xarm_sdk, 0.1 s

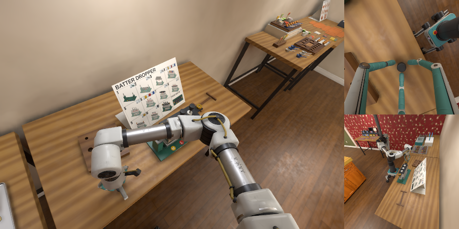R 472 -130 885, 0 0 -100, -39 92 0, 41, tips 0 -27 199, 23 13 199, -23 13 199. Base. Camera 266 -92 1627, 34 -53 -78, -73 -67 13
arm.set_servo_cartesian([471.8, -129.5, 884.5, 179.8, -0.1, -157.3])
arm.set_gripper_position(200)
arm.move_thumb(0.0, -27.4, 199.3)
arm.move_index(23.5, 13.2, 199.1)
arm.move_middle(-23.0, 13.3, 199.4)
base.move(0.0, 0.0, 0.0)

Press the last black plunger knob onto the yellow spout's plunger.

arm.set_servo_cartesian([471.8, -129.6, 884.6, 179.8, -0.1, -157.3])
arm.set_gripper_position(101)
arm.move_thumb(0.0, -15.9, 199.3)
arm.move_index(13.7, 8.1, 199.1)
arm.move_middle(-13.6, 8.1, 199.4)
